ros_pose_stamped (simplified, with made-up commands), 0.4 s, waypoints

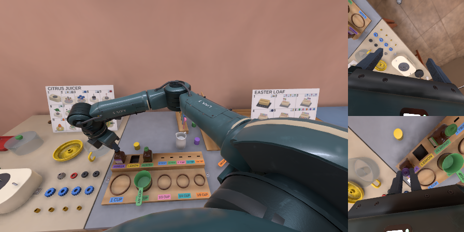R 506 -56 146, 8 -18 -98, -92 -39 0, 18. L 420 332 401, -1 0 -100, 0 100 0, 110. Base. Head -40 38. Camera 96 -55 565, 61 -50 -61, -64 -77 0
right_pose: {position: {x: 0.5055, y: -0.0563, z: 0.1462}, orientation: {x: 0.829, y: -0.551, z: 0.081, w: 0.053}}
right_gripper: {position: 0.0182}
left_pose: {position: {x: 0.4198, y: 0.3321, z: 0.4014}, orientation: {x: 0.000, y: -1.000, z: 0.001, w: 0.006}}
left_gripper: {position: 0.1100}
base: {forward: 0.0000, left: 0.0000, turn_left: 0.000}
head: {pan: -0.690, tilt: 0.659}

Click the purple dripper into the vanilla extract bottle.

right_pose: {position: {x: 0.5056, y: -0.0563, z: 0.1379}, orientation: {x: 0.829, y: -0.550, z: 0.081, w: 0.053}}
right_gripper: {position: 0.0001}
left_pose: {position: {x: 0.4198, y: 0.3323, z: 0.4013}, orientation: {x: 0.000, y: -1.000, z: 0.001, w: 0.006}}
base: {forward: -0.0001, left: 0.0000, turn_left: 0.000}
head: {pan: -0.689, tilt: 0.659}
